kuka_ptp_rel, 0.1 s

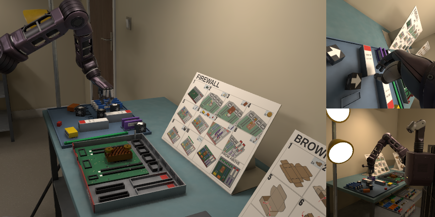R joints -35 135 0 121 79 -68 139, 373 -404 94, -11 -2 -99, 9 -100 1, 11, tips 13 28 104, 20 51 105, 5 52 105, -8 34 55, -18 33 50. Torso joints 649. Base. Camera -722 -1159 554, 86 38 -34, 41 -91 4

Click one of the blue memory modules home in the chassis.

PTP_REL {A1 -0.52, A2 0.38, A3 0.56, A4 -0.11, A5 -1.28, A6 0.90, A7 -2.24}
GRIP(11.2)
